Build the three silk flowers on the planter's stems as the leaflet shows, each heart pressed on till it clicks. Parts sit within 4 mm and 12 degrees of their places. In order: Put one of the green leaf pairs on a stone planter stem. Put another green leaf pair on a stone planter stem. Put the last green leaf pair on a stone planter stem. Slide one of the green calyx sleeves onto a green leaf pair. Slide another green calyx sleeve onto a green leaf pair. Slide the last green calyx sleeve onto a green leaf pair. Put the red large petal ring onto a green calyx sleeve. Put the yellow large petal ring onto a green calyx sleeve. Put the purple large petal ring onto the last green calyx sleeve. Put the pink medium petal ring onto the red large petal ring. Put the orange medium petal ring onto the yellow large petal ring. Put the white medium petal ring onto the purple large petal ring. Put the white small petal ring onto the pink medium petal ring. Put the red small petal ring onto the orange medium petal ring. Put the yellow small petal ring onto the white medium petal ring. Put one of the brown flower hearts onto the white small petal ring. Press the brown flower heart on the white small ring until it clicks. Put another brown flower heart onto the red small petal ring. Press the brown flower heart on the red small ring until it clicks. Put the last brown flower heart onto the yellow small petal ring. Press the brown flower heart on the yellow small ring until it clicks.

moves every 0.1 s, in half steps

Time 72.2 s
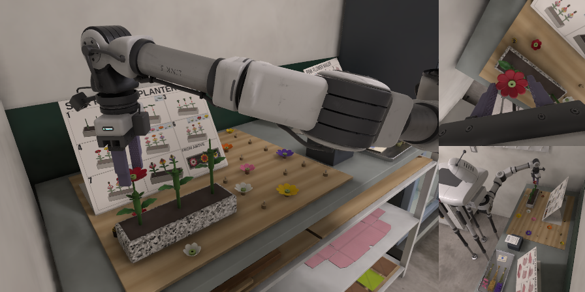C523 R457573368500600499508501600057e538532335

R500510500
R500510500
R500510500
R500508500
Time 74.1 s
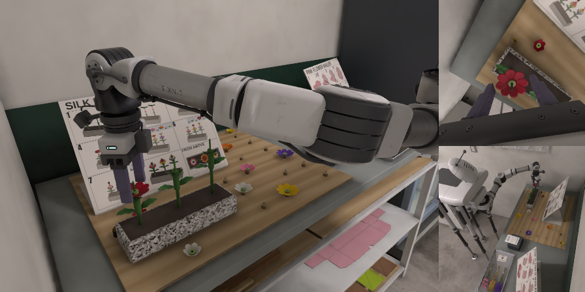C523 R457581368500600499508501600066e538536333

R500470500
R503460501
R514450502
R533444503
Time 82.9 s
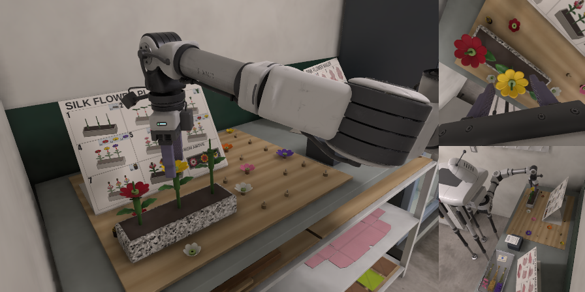C523 R476576382500600499508501600066e544533326

hold
R500492500
R500482500
R500470500
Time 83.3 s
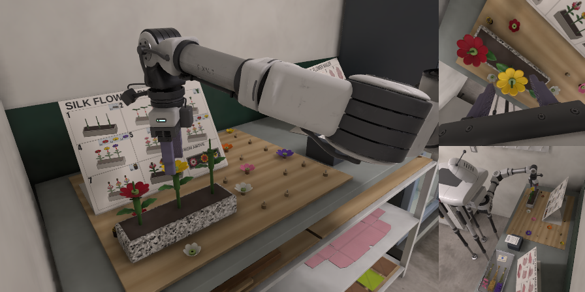C523 R475574381500600499508501600066e544532326

R502462504
R511464526
R524474551
R536492574e491482522
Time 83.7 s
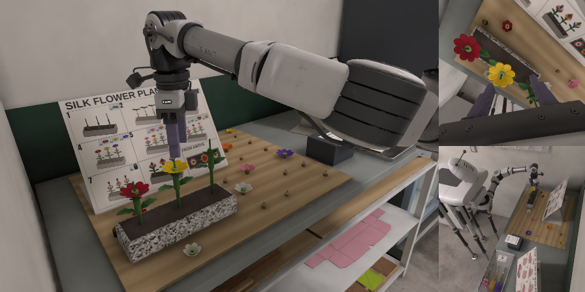C523 R479567389500600499508501600066e544529329

R543508588
R547518595
R546524593
R545526592
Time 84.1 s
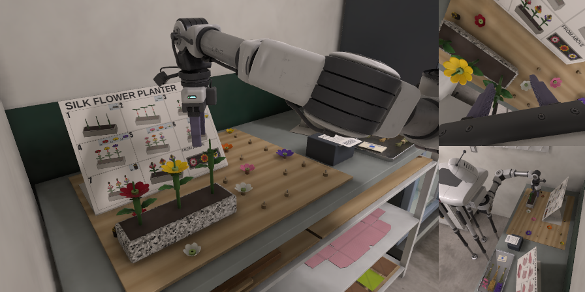C523 R488571408500600499508501600066e540527335

R548526590
R552528588
R557528585
R563528582
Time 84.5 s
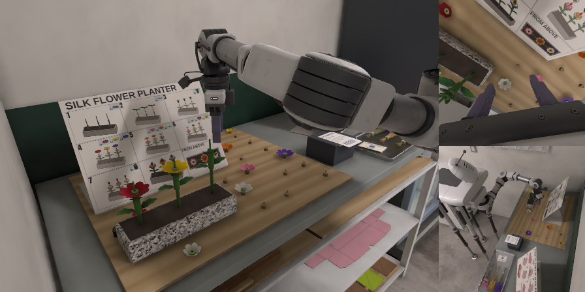C523 R500577427500600499508501600066e535528343

R568528580
R571530576
R575530572
R579528567e487494545
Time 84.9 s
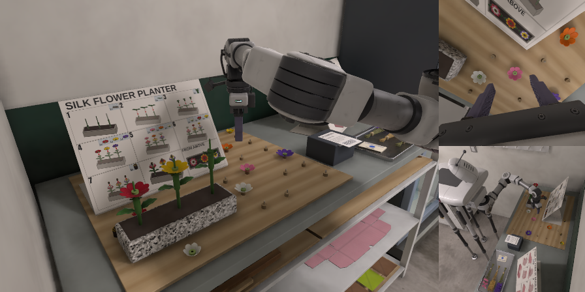C523 R516583442500600499508501600066e532528353

R584528563
R584526558
R584526554
R585528551
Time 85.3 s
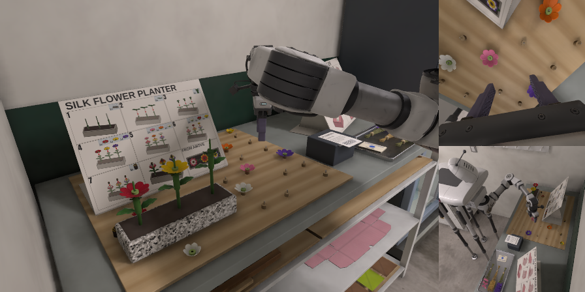C523 R534589454499600499508501600066e529527363

R586532550
R586538550
R581542548
R559544535
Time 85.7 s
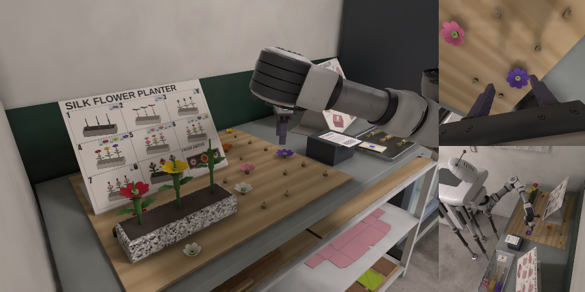C523 R551597465499600499508501600066e527528377

R536538522
R515524508
R505508502
R500500500
hold
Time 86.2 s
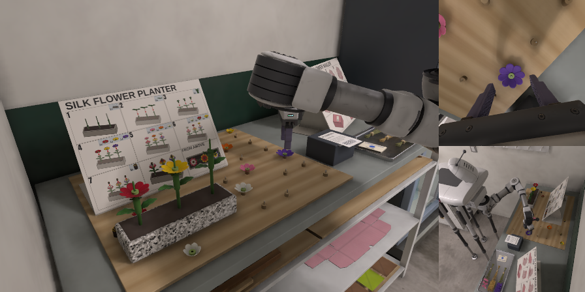C523 R554602466500600500508500600066e527530381

R498502501
R499516498
R499532498
R500542500
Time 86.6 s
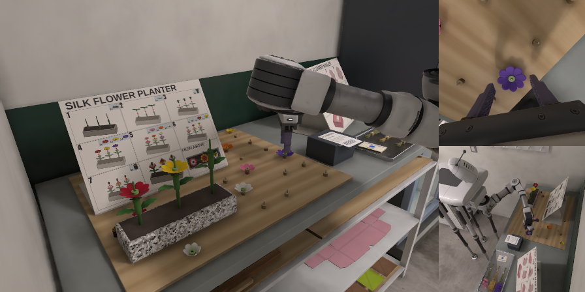C523 R554606466500600500508500600066e526532382

R500540500
R500524500
hold
hold
R500500500500500500497
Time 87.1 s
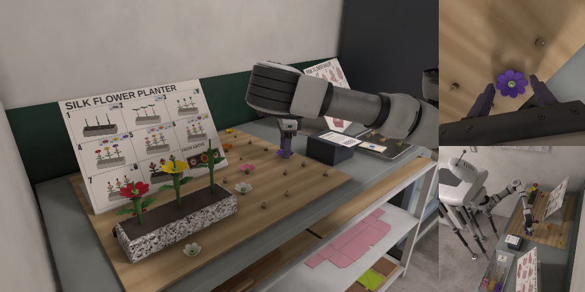C523 R554610466500600500508500600066e526535382

R500500500500500500496
hold
hold
R500500500500500500497
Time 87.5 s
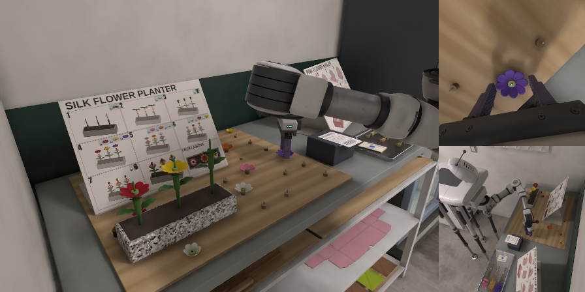C523 R554610466500600500508500600059e526535382

hold
R500500500500500500497
hold
R500496500
R500484500
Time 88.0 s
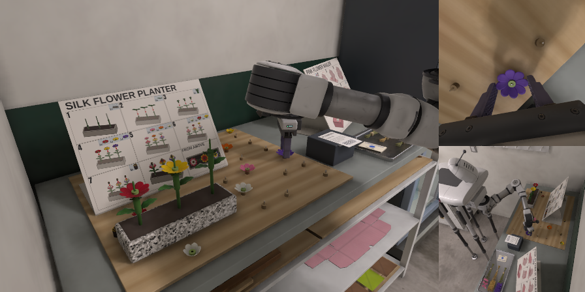C523 R554610466500600500508500600057e526535382

R496468497
R485454483
R471444465
R457440448
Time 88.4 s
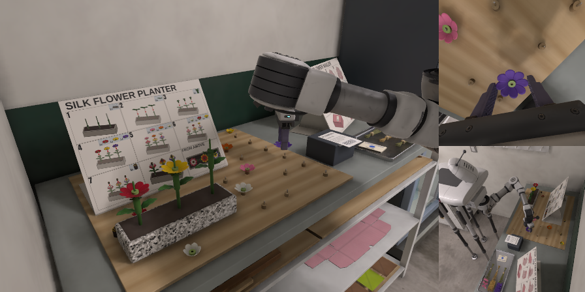C523 R550600461500600500508500600057e527530377

R446440435
R440446427
R437450426
R437452426
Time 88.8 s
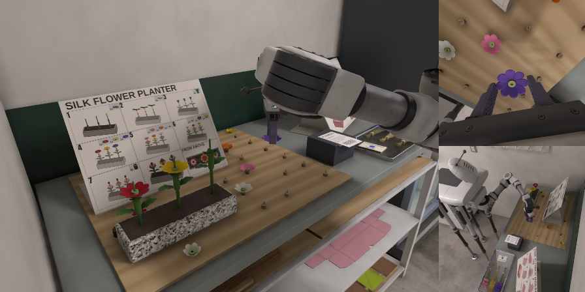C523 R537588446500600500508500600057e530527358

R437452426
R438454424e531488430
R438454424
R437454425
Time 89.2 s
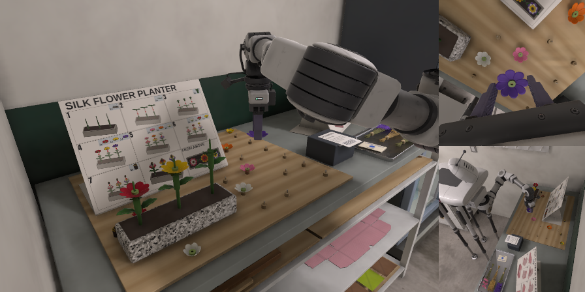C523 R524578430500600500508500600057e537525343

R437454425
R437456425
R437456425
R436458423
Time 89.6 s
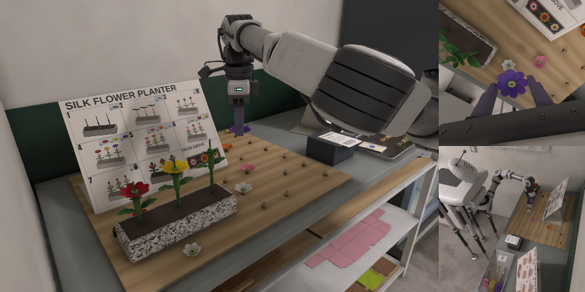C523 R510568414500600500508500600057e542525333

R436460423
R436464423e521492476
R437470426
R452488442
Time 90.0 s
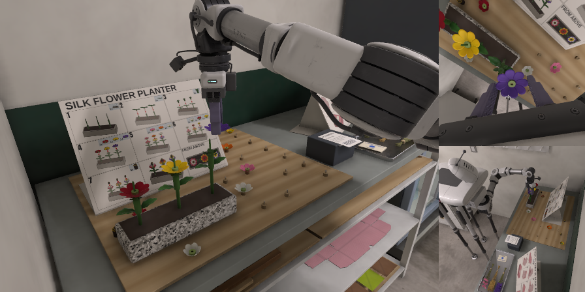C523 R497561398500600500508500600057e546525327

R468506460
R484510481
hold
hold
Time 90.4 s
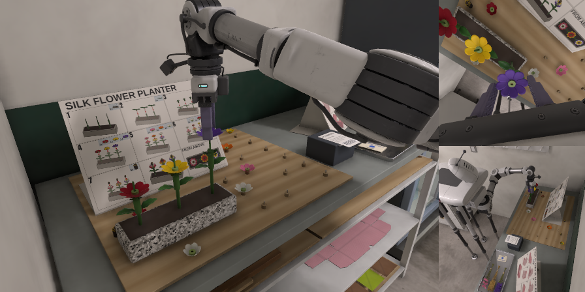C523 R494563395500600499508501600057e547526326

R500500500
hold
R500502500
R501504502
R499508503
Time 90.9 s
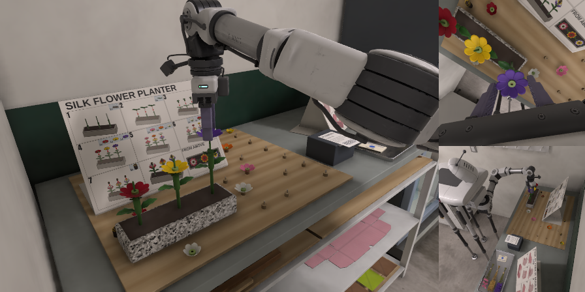C523 R494563395500600499508501600057e547526326

R499510503
R500510500
R502510499
hold
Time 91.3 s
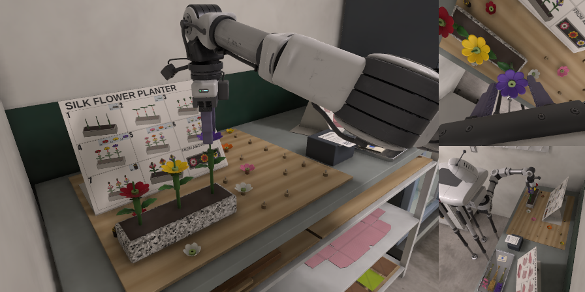C523 R494565395500600499508501600057e547527325

hold
hold
R500512500
R500524500
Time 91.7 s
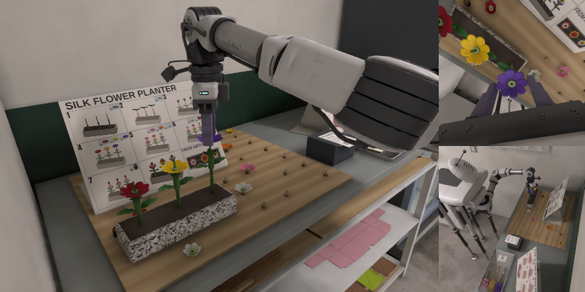C523 R494567395500600499508501600057e547528325

R498528501
R498524501500500500509
R500514500
hold
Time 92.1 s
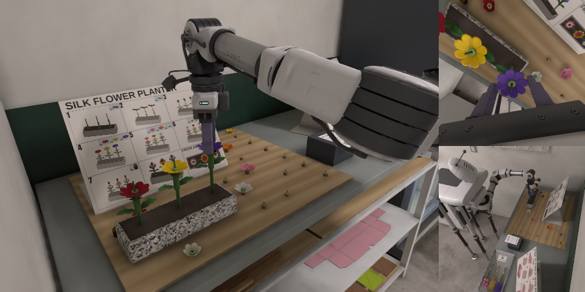C523 R494571395500600499508501600057e546530324

hold
R500500500
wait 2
R500492500
R500482500
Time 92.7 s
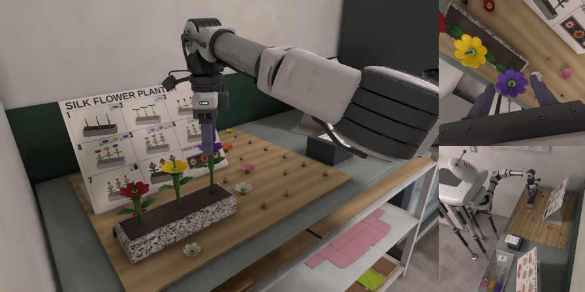C523 R494571395500600499508501600066e546530324

R500470500
R501462502
R506458512
R515462524500500500497
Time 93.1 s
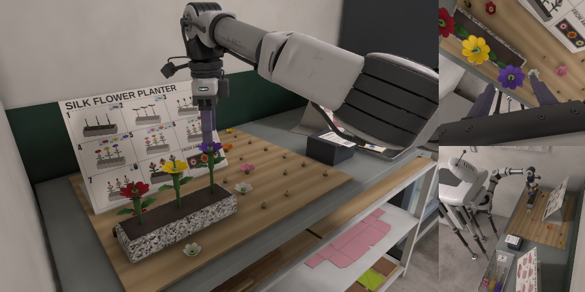C523 R494564395500600499508501600066e546527326

R526488547500500500496
R536518565
R541542576
R540554574
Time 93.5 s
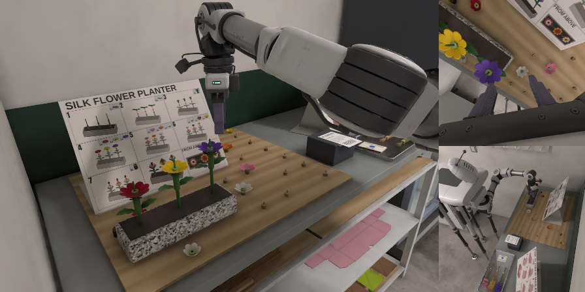C523 R501565408500600499508501600062e543526331

R537554567500500500497e480508526
R533554560
R533556560502500499497
R535560563
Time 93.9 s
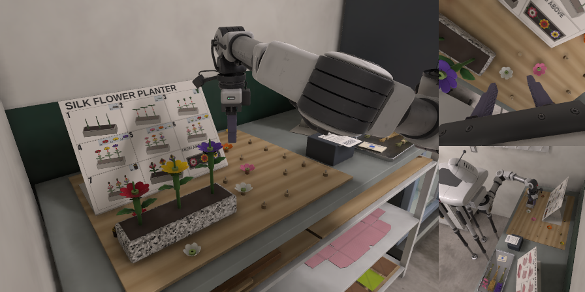C523 R508575420500600499508501600056e538528338

R537566567
R537568567
R535570563
R530568554
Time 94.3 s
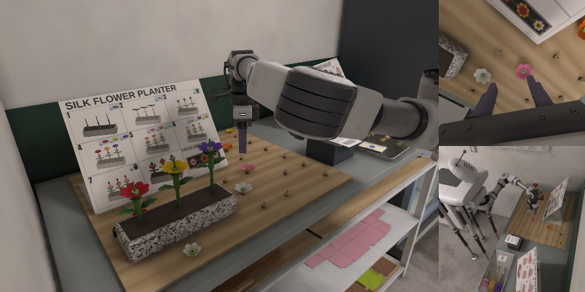C523 R517591436500600499508501600056e532533347

R522560538
R513546525
R505524511
R501508502
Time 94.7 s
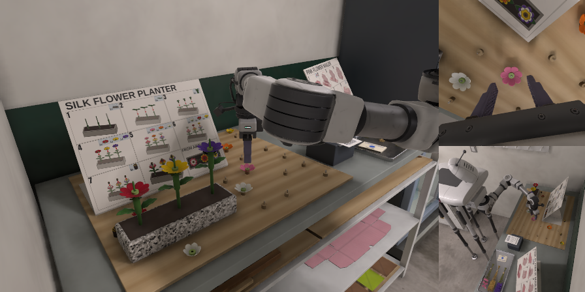C523 R520601442500600499508501600056e529537352

hold
hold
R500516500
R500534500
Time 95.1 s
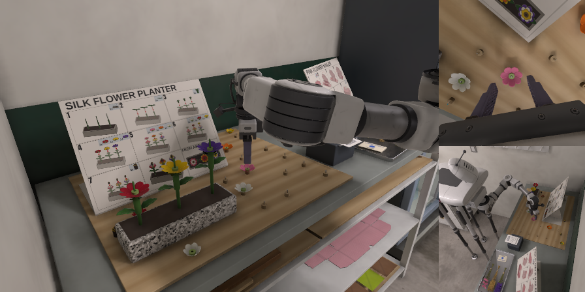C523 R520602441500600500508500600056e529538352

R500542500
R500538500
R502524499
hold
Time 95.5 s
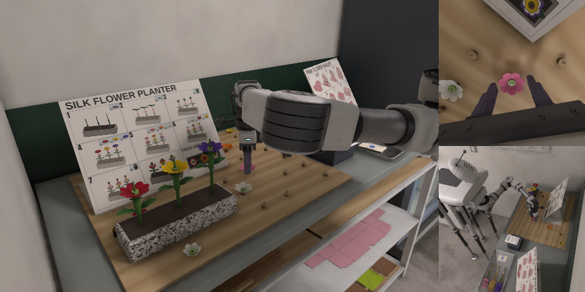C523 R520610441500600500508500600056e528542352

hold
R500498500500500500497
R500498500500500500496
hold
hold
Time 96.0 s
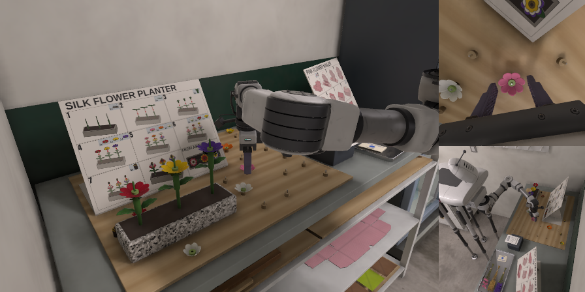C523 R520610441500600500508500600053e528542352

R500500500500500500497
hold
R500500500500500500497
hold
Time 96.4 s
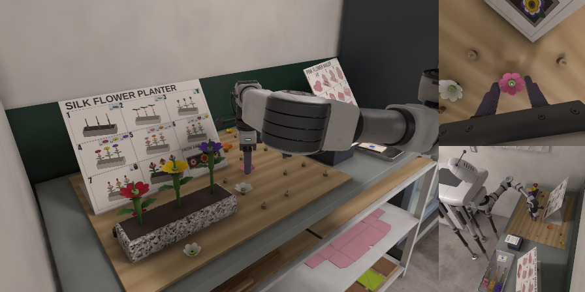C523 R520610441500600500508500600047e528542352

R500500500500500500497
hold
R500498500
R500486500500500500496
R497470499500500500508
R481452489
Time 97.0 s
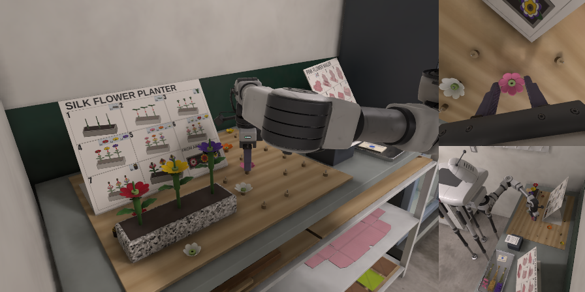C523 R520607441500600500508500600046e529540352

R462442479
R440444466
R426448457
R417454453
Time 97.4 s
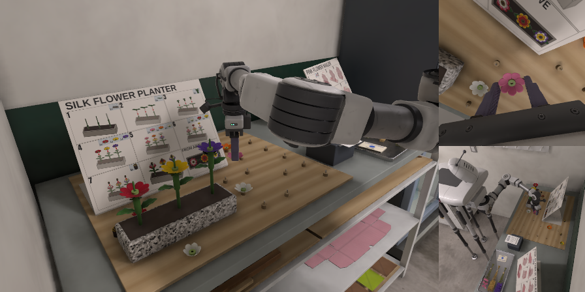C523 R508595435501600500508500600046e531536348

R414458452
R415460449
R418460445
R421460439
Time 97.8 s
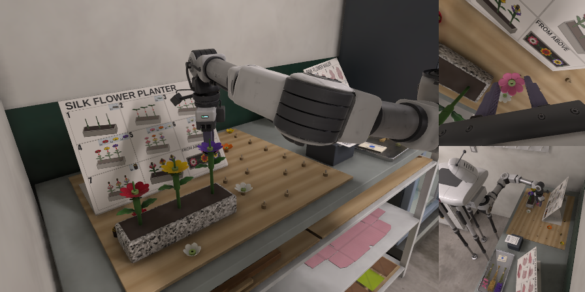C523 R490586424501600500508500600046e533534345

R426460435
R432460429
R437460425
R443460419499502503500
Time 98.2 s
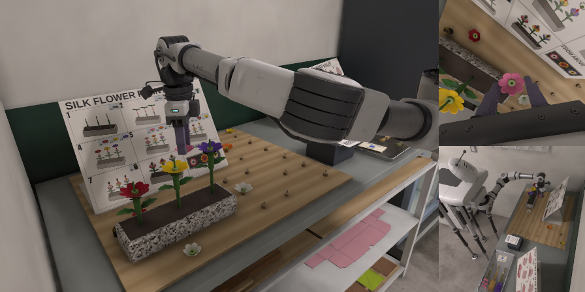C523 R476578409501600500508500600046e534532343

R448460417
R455460413
R461462410
R463468406
